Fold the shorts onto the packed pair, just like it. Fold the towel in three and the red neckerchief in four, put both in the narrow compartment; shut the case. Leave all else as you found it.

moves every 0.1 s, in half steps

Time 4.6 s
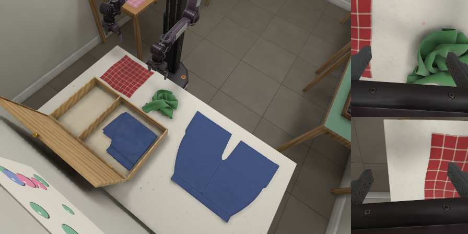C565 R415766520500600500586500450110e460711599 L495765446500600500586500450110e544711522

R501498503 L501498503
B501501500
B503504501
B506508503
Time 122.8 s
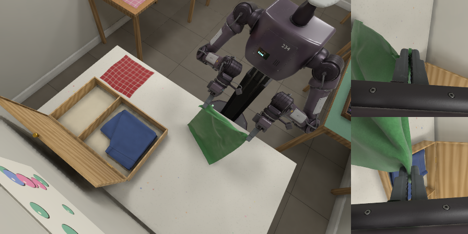C565 R553706357456572447454431445005e567723456 L601706317456572447453431445004e695722350

R459436451485496513500 L465436458485496513500
R461436452486496511500 L465434458485496513500
R460436454486498511500 L468434457488496512500
R459436453485496513500 L466436456488498512500
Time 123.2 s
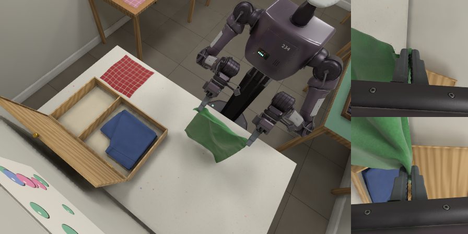C565 R544692345452563439461422451005e566720445 L593691306452563439461422450004e684719344

R458440450485496513500 L464440456485496513500
R455444447486496511500 L462444455486496511500
R450454442487496509500 L459456448487496509500
R449468437487496509500 L454468444487496509500
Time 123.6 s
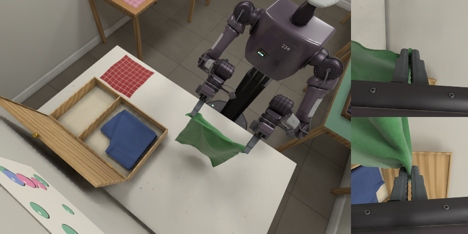C565 R533681332450553432468415457005e566716434 L584681295450553432468415457004e674715340

R448482434488496510500 L453482441489496508500
R446494433490496506500 L451494440492496507500
R446502433491496505500 L452500439492496507500
R448506434493496505500 L452504439493498505500
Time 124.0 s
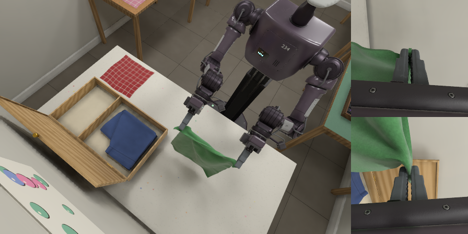C565 R521680316450547427473412462005e569711425 L573680280450547427473412461004e666713339

R454508439495498506500e494470468 L457508443494498504500e455494509
R459510448e489470472 L461512452494498504500e461492507
R470510465496498503500e495476479 L474510467496498503500
R483506480e498484486 L485506481
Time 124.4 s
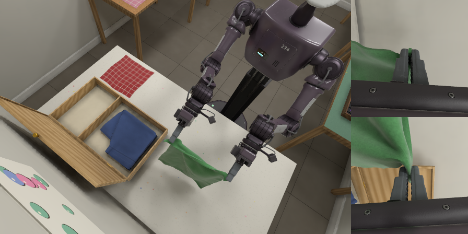C565 R513682305450544426476410463005e568706419 L565682270450545426475410463004e658712341

R494502495e498490490 L495502493
R499500502e498494495
Re499496497
hold
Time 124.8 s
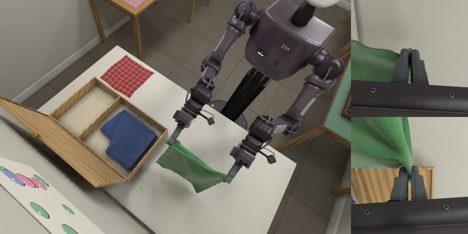C565 R512683304450544425476410463005e568705418 L564683269450544426475410463004e657711341

hold
hold
hold
hold
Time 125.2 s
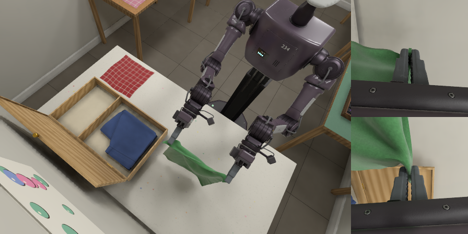C565 R512683304450544426476410463005e568705418 L564683269450544426475410463004e657711341

hold
R500498504 L503498504499498502500
hold
L501496503
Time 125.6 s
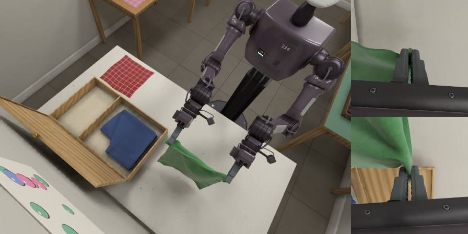C565 R512683304450544425476410463005e568705418 L564683269450544425476410463004e658711341

hold
hold
hold
hold
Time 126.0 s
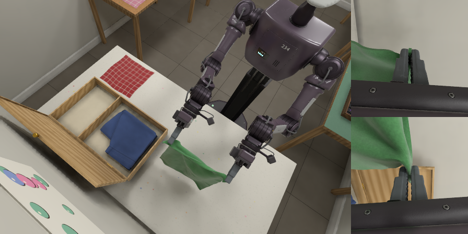C565 R512683304450544426476410463005e568705418 L564683269450544425476410463004e658711341

hold
hold
hold
hold
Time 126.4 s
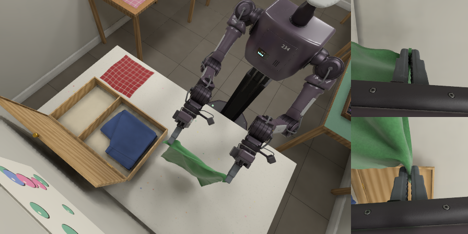C565 R512683304450544426476410463005e568705418 L564683269450544425476410463004e658711341

hold
hold
hold
hold
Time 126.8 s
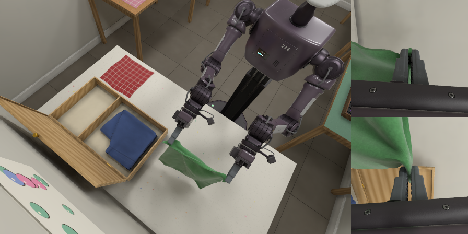C565 R512683304450544426476410463005e568705418 L564683269450544425476410463004e658711341

hold
hold
hold
hold
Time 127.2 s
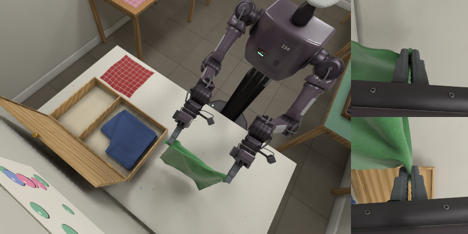C565 R512683304450544426476410463005e568705418 L564683269450544425476410463004e658711341

hold
hold
hold
hold
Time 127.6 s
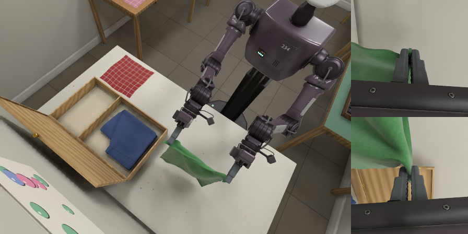C565 R512683304450544426476410463005e568705418 L564683269450544425476410463004e658711341

hold
hold
hold
hold
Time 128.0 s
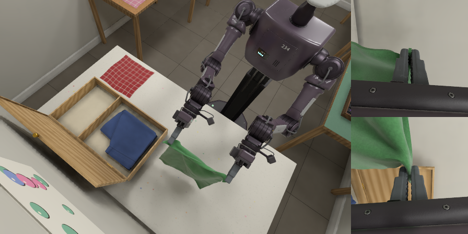C565 R512683304450544426476410463005e568705418 L564683269450544425476410463004e658711341

hold
hold
hold
hold
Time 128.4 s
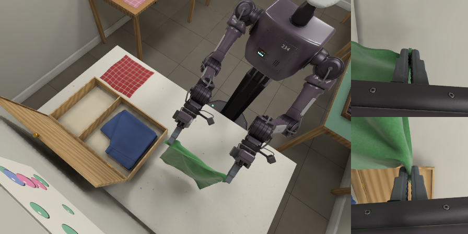C565 R512683304450544426476410463005e568705418 L564683269450544425476410463004e658711341

hold
hold
hold
hold
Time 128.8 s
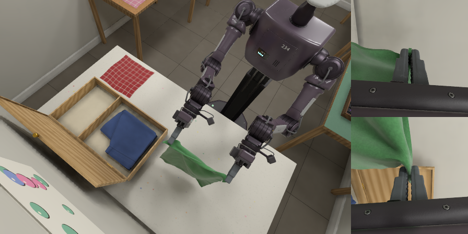C565 R512683304450544426476410463005e568705418 L564683269450544425476410463004e658711341

hold
hold
hold
hold
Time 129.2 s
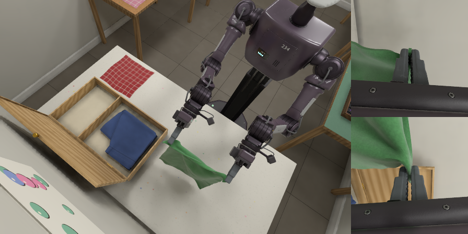C565 R512683304450544426476410463005e568705418 L564683269450544425476410463004e658711341

hold
hold
hold
hold
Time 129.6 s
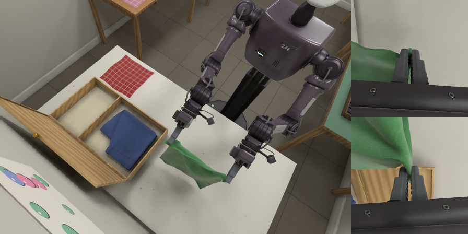C565 R512683304450544426476410463005e568705418 L564683269450544425476410463004e658711341

hold
hold
R501506503498500499500 L501506503
R499516502 L499516502
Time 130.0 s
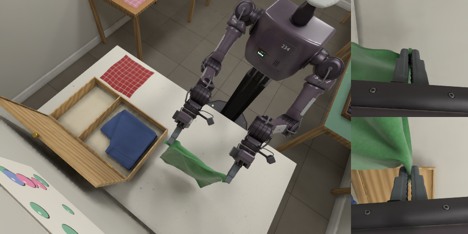C565 R512684304450544425475410464005e568705419 L564684269450544425476410463004e658711341

R499534502501500498500 L499534502501500498500
R502548505504500497500 L503548504504500497500
R513556515509500495500 L513556515507500495500
R523556529512500493500 L524556528512498495500
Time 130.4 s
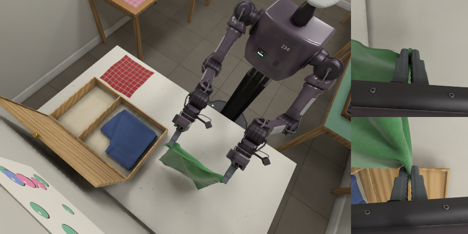C565 R513695306452549428472413459005e570708421 L566695271452549428473413459004e660715344

R537548543512500493500 L536550540512498493500
R543544548511500492500e511528528 L543544548513500491500
R543544548512500490500e510526529 L543544548511500492500
R541546547512500493500e514526527 L540546546511500492500
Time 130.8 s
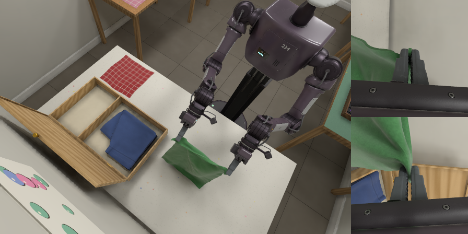C565 R523706316455558432467419452005e573716428 L575706281455558432468418452004e669720347

R540548546512502493500e513524529 L537548543511500492500
R538548545511502492500e512522530 L538548541511502492500
R538548545510502494500 L537548543510502494500
R541548547510502494500 L539546544510500494500
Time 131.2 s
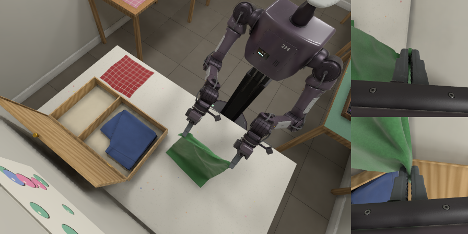C565 R531717325457565438463424446005e576722437 L583717290457565437463424446004e678724353

R541548547510502494500 L539546544510502494500
R541548544510502494500 L537548543510502494500
R538548545510502494500 L537548543510502494500
R538548545508502493500 L536548540508502493500
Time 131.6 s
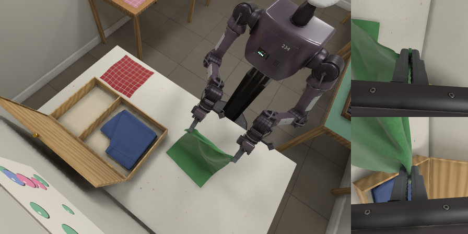C565 R540728335460571442459430442005e577726447 L591728299459571443459430442004e687728360

R541548544508502493500 L535548542508502493500
R541548544510502494500 L537548543510502494500
R541548544510502494500 L538548541510502494500
R540548546511502492500 L538548541510502494500
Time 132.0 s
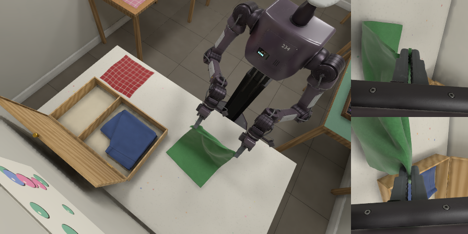C565 R549739345462577448455436438005e578728456 L599739307462577448455436438004e696729368

R538548545511502492500 L535548542511502492500
R539548544511502492500 L535550542511502492500
R541548544510504494500 L536548540509502491500
R540550546510504494500 L536548540509502491500
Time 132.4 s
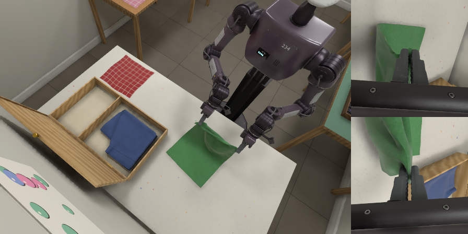C565 R558750355465582455450443435005e579729465 L607750316466582455450443434004e703729377

R541550544508502493500 L536550540508502493500e522498546
R541548544508502493500 L535550542507502495500
R538548545507502495500 L537548543507502495500
R539548544504502495500 L538548541504502495500
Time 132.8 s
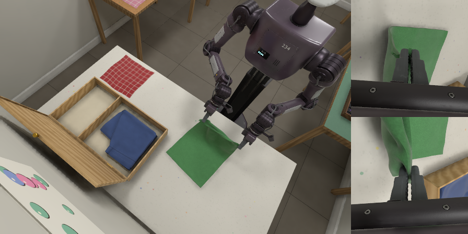C565 R567761364468586459447448433005e579728474 L615762325468586460447449432004e710728387

R541548543504502497500e482490536 L536550540
R541548544504502497500 L536550540501502498500
R539548544501502498500 L535548542e528480556
R543550544501502498500 L536548540502502501500e526476555
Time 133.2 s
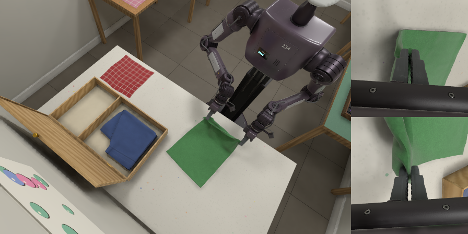C565 R576773374469587461445450433005e574725481 L623773334468586461446450433004e717724398

R541548544 L538550541500502500500e532474543
R541548544500502500500 L538550541500504500500
R541548543500504500500 L536548540
R541548543e486494497 L536548540500502500500
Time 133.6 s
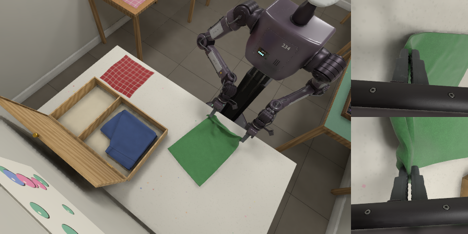C565 R584784383468586461444450434005e568722483 L631784343467586461445449434004e724717406

R541548544 L536548540500504500500
R541548544500504500500 L536548540
R538542541 L533542536497502501500
R532534534497502501500 L529536532496502503500
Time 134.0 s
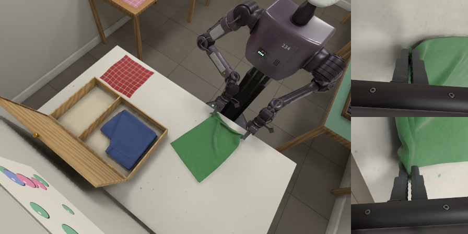C565 R592794392467586461443449435005e568723483 L639794351466585461444448435004e730712410

R523524525496502503500 L520524523
R514514516e503504490 L512514512497502501500
R507506508e499500493 L506506505
R501502503500502500500
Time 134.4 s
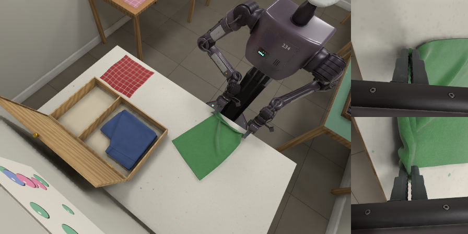C565 R595797395465585460443447437005e569723482 L641797353465584460444446437004e732710410

hold
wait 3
R502500501
R503500499
hold
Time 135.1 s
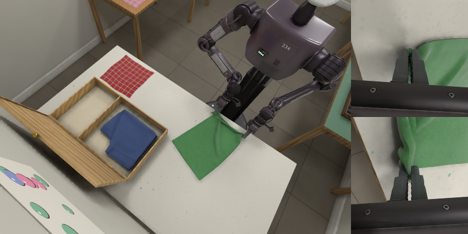C565 R595797395465585460443447437005e570723482 L641797353465585460444447437004e732710410

hold
hold
R503498504501500498510 L501500503503500499510
R504498506504500495513 L505500504505500494514
R505500507510500489500 L507498508510500489500
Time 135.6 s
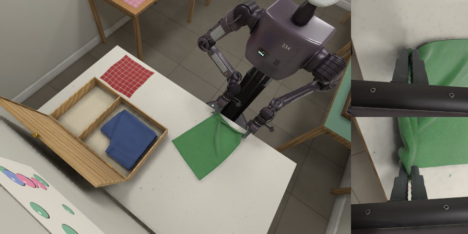C565 R596797395466586461443448436005e570723482 L641797353466585461444448436004e732710410

R509500509514500485522 L509498509513502486528
R511498510515500483500 L509498509515502483500
R511498510515498483514 L511496510517500484534
R509498509514498485500 L510498512517500484500
